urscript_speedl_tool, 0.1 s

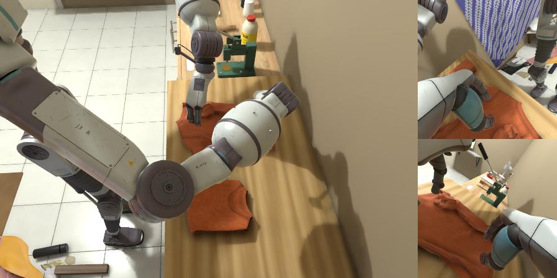R 180 848 730, 0 100 1, -1 -1 100, 35, tips 21 30 153, 30 85 154, 5 86 154. L -44 836 753, 1 99 12, 15 -12 98, 40, tips 21 -28 153, 29 -88 155, 6 -88 155. Base. Camera 922, 0 80 60, 100 0 0

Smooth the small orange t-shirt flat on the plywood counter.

speedl(in_tool([-0.014, -0.057, 0.014, 0.04, -0.01, 0.08]), a=5) # right
rq_move(180) # right
set_thumb([0.000, 0.000, 0.000]) # right
set_index([0.000, 0.000, 0.000]) # right
set_middle([0.000, 0.000, 0.000]) # right
speedl(in_tool([-0.020, -0.110, -0.003, 0.15, -0.04, 0.27]), a=5) # left
rq_move(168) # left
set_thumb([0.000, 0.000, 0.000]) # left
set_index([0.000, 0.000, 0.000]) # left
set_middle([0.000, 0.000, 0.000]) # left
set_base([0.000, 0.000, 0.00])
